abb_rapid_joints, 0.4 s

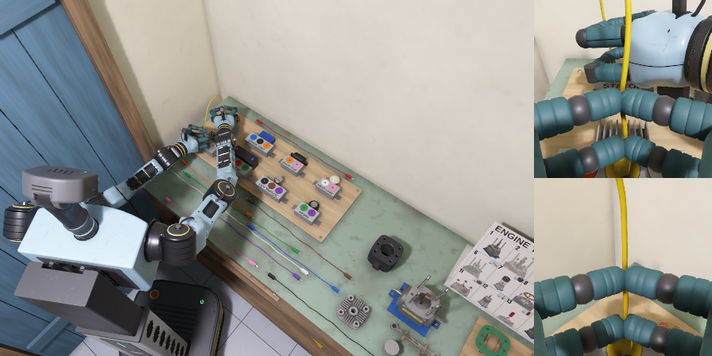R joints 57 15 -57 35 39 2 104, 798 -172 100, 94 26 -20, 27 -96 0, 0, tips 19 -5 110, 19 7 110, -19 6 110, -19 -6 109. L joints 33 -12 -37 59 -17 -17 119, 664 -127 103, 85 -48 -20, -50 -87 0, 0, tips 19 5 110, 19 -7 110, -19 -5 111, -19 6 112. Torso joints 698. Base. Camera -314 -578 1408, 51 11 -85, 16 -99 -3
T_ROB_R: MoveAbsJ [56.9,14.7,-56.6,34.8,39.2,1.9,103.7], vmax, fine, tool0;
T_ROB_R: g_MoveTo 0.0;
T_ROB_R: Set_thumb [18.6,-4.7,109.5];
T_ROB_R: Set_index [18.6,7.2,109.9];
T_ROB_R: Set_middle [-18.6,6.4,109.5];
T_ROB_R: Set_ring [-18.6,-5.6,109.2];
T_ROB_L: MoveAbsJ [33.4,-12.1,-36.8,59.3,-16.9,-17.0,118.5], vmax, fine, tool0;
T_ROB_L: g_MoveTo 0.0;
T_ROB_L: Set_thumb [18.6,4.7,109.8];
T_ROB_L: Set_index [18.6,-6.9,110.1];
T_ROB_L: Set_middle [-18.6,-5.1,110.6];
T_ROB_L: Set_ring [-18.6,6.3,111.7];
Set_torso [698.1];
Set_base [0.0,0.0,0.0];

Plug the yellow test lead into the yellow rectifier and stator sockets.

T_ROB_R: MoveAbsJ [55.9,14.5,-54.0,35.8,38.5,0.8,101.9], vmax, fine, tool0;
T_ROB_R: Set_thumb [18.6,0.3,105.5];
T_ROB_R: Set_index [18.6,-0.8,103.8];
T_ROB_R: Set_middle [-18.6,-2.6,103.5];
T_ROB_R: Set_ring [-18.6,3.4,103.2];
T_ROB_L: MoveAbsJ [33.8,-12.1,-37.0,59.3,-16.4,-17.4,118.5], vmax, fine, tool0;
T_ROB_L: Set_thumb [18.6,-3.3,102.7];
T_ROB_L: Set_index [18.6,5.2,100.0];
T_ROB_L: Set_middle [-18.6,6.9,100.5];
T_ROB_L: Set_ring [-18.6,-6.8,99.6];
Set_torso [697.1];
Set_base [-0.1,-0.1,0.0];
